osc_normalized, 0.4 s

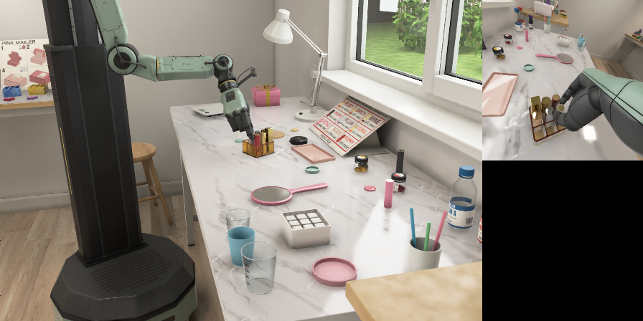R 433 348 77, 23 27 -93, 75 -66 -1, 13, tips 19 34 148, 21 77 150, 8 54 76, -14 52 67. Base. Camera 1695 -602 553, -76 55 -34, 59 80 -3

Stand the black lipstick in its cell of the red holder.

[0.000, 0.000, 0.037, 0.000, 0.000, 0.000, 0.78, -0.001, 0.003, 0.008, 0.000, 0.000, 0.000, 0.000, -0.006, 0.058, 0.000, -0.021, 0.071, 0.000, 0.000, 0.000]
